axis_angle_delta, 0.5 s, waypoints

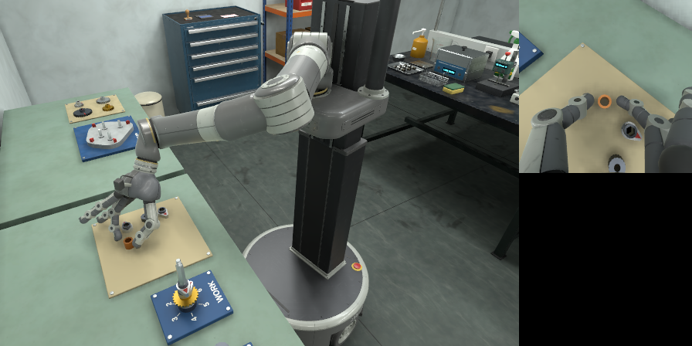R 677 -47 889, 56 25 -79, 44 -90 2, 39, tips 0 -32 176, 30 125 157, 0 30 178, -30 122 159. Base. Camera 848 678 1551, -54 -62 -58, -75 66 -1

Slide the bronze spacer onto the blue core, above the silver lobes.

position: -0.1 0.0 -0.9; rotation: -0.70 -0.72 0.03 0.4; gripper: 3.6; thumb: 0.0 0.4 0.0; index: 0.0 0.0 0.0; middle: 0.0 -0.4 0.0; ring: 0.0 0.4 -0.3
base: 0.0 0.0 0.0
